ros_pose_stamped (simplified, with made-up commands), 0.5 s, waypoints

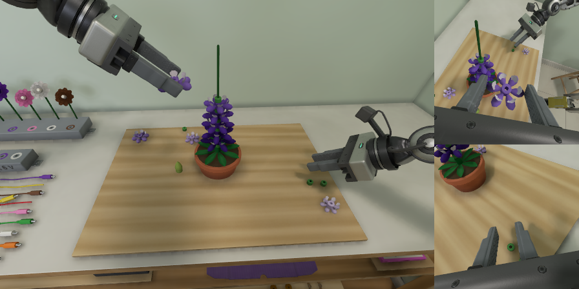R 422 -321 84, 55 50 -67, 67 -74 0, 27. L 459 -8 310, -2 -74 -68, -100 2 1, 60. Base. Head -11 42. Camera 122 -16 460, 73 -14 -67, -19 -98 0
right_pose: {position: {x: 0.4217, y: -0.3213, z: 0.0840}, orientation: {x: -0.851, y: -0.328, z: -0.381, w: 0.148}}
right_gripper: {position: 0.0273}
left_pose: {position: {x: 0.4593, y: -0.0082, z: 0.3101}, orientation: {x: 0.642, y: -0.653, z: 0.280, w: 0.289}}
left_gripper: {position: 0.0596}
base: {forward: 0.0000, left: 0.0000, turn_left: 0.000}
head: {pan: -0.194, tilt: 0.734}

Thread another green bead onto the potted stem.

right_pose: {position: {x: 0.4128, y: -0.3262, z: 0.0692}, orientation: {x: -0.851, y: -0.329, z: -0.381, w: 0.147}}
left_pose: {position: {x: 0.4949, y: -0.0688, z: 0.3633}, orientation: {x: 0.658, y: -0.635, z: 0.290, w: 0.281}}
left_gripper: {position: 0.0586}
